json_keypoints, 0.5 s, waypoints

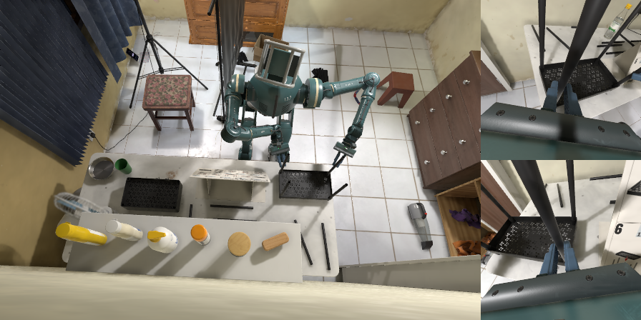R 411 70 129, 80 29 -53, 35 -94 0, 13. L 410 366 171, 75 -39 -53, -45 -89 0, 13. Base. Camera 1008 -175 1582, -39 0 -92, -5 100 2
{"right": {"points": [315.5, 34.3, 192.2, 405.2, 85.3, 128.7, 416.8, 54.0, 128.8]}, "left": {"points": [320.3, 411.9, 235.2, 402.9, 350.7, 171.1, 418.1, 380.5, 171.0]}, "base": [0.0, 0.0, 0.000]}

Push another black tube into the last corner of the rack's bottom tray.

{"right": {"points": [314.7, 34.5, 188.7, 406.6, 79.5, 125.2, 413.7, 60.3, 125.2]}, "left": {"points": [320.3, 411.9, 232.3, 405.9, 356.5, 168.1, 415.1, 374.6, 168.0]}, "base": [0.0, -0.2, 0.000]}
